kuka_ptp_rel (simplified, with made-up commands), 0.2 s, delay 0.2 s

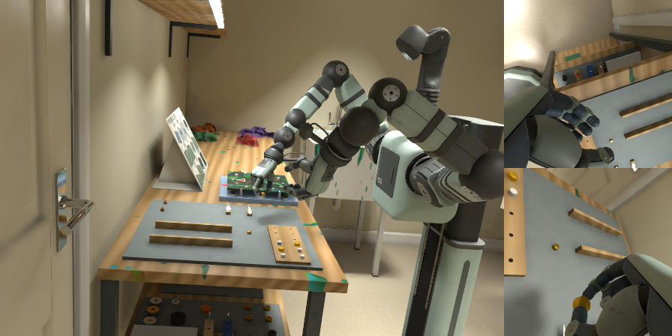R joints 147 14 19 118 -1 -2 -39, 483 -83 92, 1 0 -100, 73 68 0, 5, tips 15 26 90, 15 49 92, 6 38 53, -8 35 47. L joints 145 72 68 93 84 -38 66, 473 335 267, 56 -79 -24, 14 -19 97, 25, tips 12 -21 105, 18 -58 106, 4 -58 106, -10 -58 102. Torso joints 623. Base. Camera 622 1201 500, -8 -97 -24, -99 5 9

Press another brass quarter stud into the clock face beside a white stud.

R: PTP_REL {A1 0.15, A2 4.41, A3 -5.11, A4 -3.60, A5 -1.86, A6 -4.94, A7 -5.77}
R: GRIP(0.0)
L: PTP_REL {A1 0.00, A2 0.02, A3 -0.02, A4 -0.05, A5 0.02, A6 -0.01, A7 -0.08}
